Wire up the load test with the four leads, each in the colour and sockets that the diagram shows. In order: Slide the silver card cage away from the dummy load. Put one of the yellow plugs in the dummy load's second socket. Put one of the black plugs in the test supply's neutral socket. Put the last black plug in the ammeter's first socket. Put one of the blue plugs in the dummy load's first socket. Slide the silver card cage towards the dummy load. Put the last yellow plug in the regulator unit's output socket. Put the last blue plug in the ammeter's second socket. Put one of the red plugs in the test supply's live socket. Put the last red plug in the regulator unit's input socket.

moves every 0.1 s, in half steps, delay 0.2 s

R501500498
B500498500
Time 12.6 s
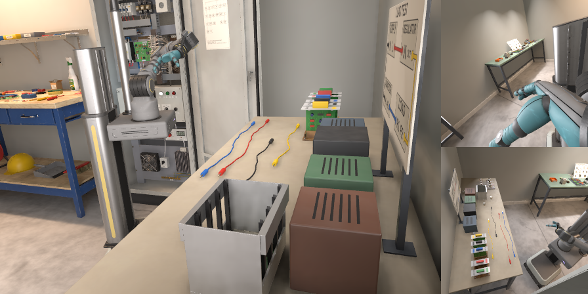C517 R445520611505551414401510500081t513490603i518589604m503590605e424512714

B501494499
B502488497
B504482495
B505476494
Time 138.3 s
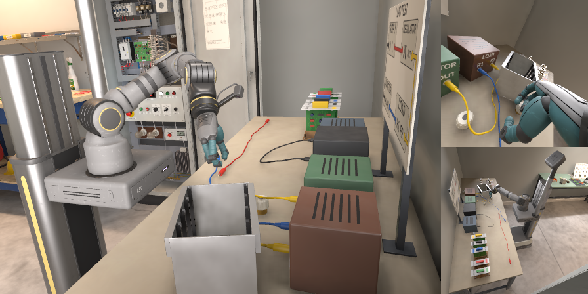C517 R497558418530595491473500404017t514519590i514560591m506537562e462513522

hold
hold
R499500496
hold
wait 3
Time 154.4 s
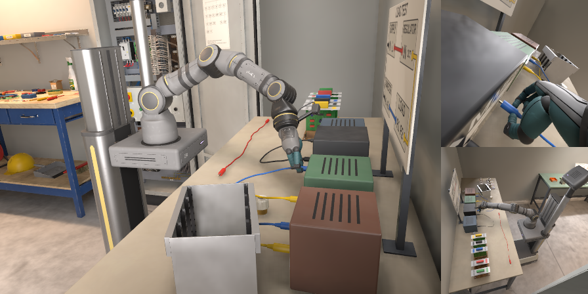C517 R543577447527596490465500406006t512525589i515550591m506538552e494511539

Rt502501501m500500505
Rm500500505
Rt501502500i500497500m500500505
Rt501505500i501495500
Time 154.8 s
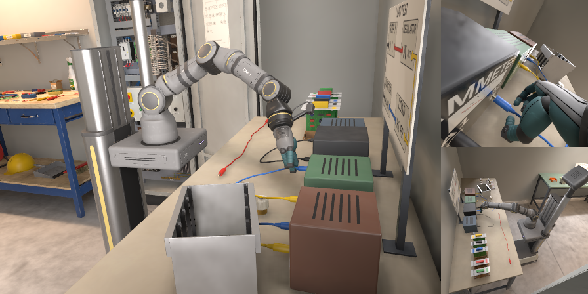C517 R542577447527596490465500406012t513522590i514556591m506537558e494510540

hold
Ri501495500
Rt500502500i500495500
Ri500495500
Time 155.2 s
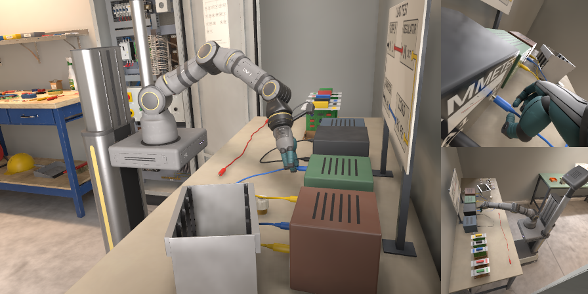C517 R542577447527596490465500406005t514526591i515551591m506537562e494510540

Rt500502500i500495500
Rt500503500i501495500
Rt500504500i500501500
Rt500499500i500499500
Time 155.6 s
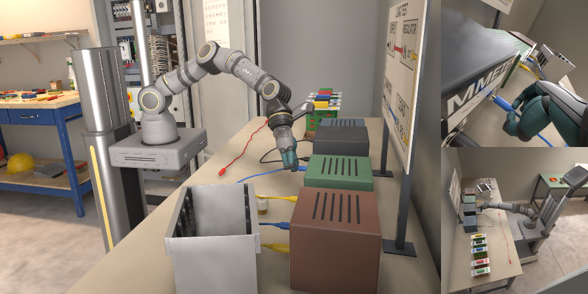C517 R542577447527596490465500406000t515529591i516546592m506537562e494510540

Rt501508495i502490494m500500499
Rt503517489i504482487m500500497
R502500499t504524483i506478481
R508500498m500500497
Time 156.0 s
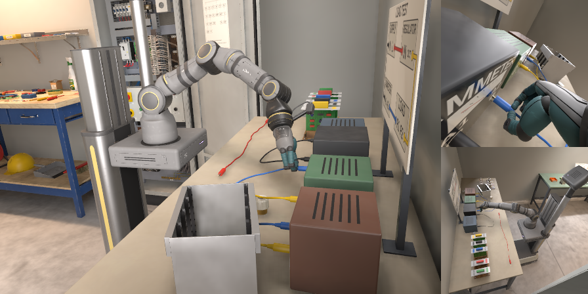C517 R542577447527596490465500406000t515530590i516545592m506537562e494510540

R515500495t504522484i506479482m500500497
R521500493t504523483i506478480
R525500494t504524482i506477479m500500497
hold
